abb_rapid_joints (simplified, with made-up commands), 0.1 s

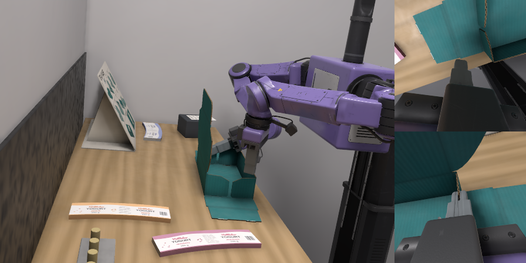R joints 81 40 58 135 -145 -114 153, 437 -115 55, 88 -3 -47, -4 -100 0, 2. L joints 101 74 77 127 -55 -99 54, 398 246 121, -1 -10 -99, -48 -87 9, 0. Torso joints 780. Base. Camera 718 1364 507, -14 -96 -25, -99 12 11
T_ROB_R: MoveAbsJ [80.9,40.3,57.7,135.5,-144.7,-114.3,153.0], v10, fine, tool0;
T_ROB_R: g_MoveTo 1.9;
T_ROB_L: MoveAbsJ [100.6,73.8,77.3,127.4,-54.9,-98.7,54.1], v10, fine, tool0;
T_ROB_L: g_MoveTo 0.0;
Set_torso [780.4];
Set_base [0.0,0.0,0.0];

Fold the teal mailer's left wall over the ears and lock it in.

T_ROB_R: MoveAbsJ [79.9,39.8,57.0,134.2,-146.1,-114.7,154.2], v60, fine, tool0;
T_ROB_R: g_MoveTo 0.4;
T_ROB_L: MoveAbsJ [98.3,82.5,75.5,118.1,-51.4,-90.9,48.2], v400, fine, tool0;
